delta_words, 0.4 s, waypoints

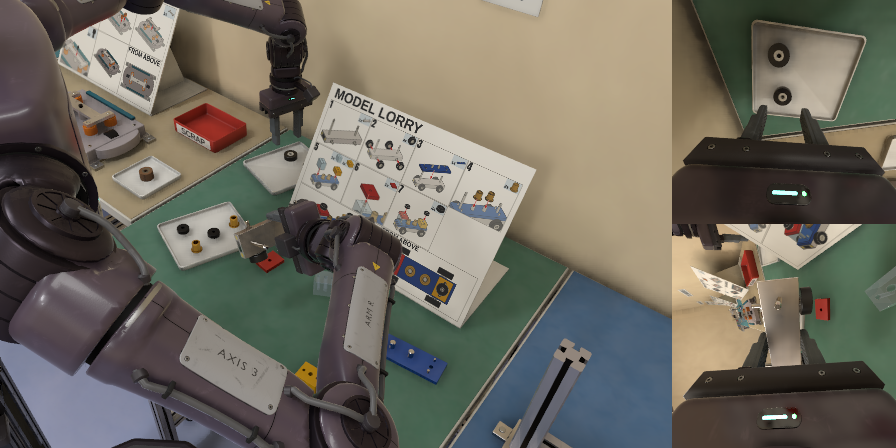R -70 678 738, -51 50 70, 29 87 -40, 44. L -83 744 1135, 0 100 0, -80 0 -60, 47. Base. Camera 807, 3 67 75, 100 -4 0

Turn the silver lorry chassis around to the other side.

R right 1 up 1 tipaway 0 close 10 L right 3 down 13 near 3 B500500500
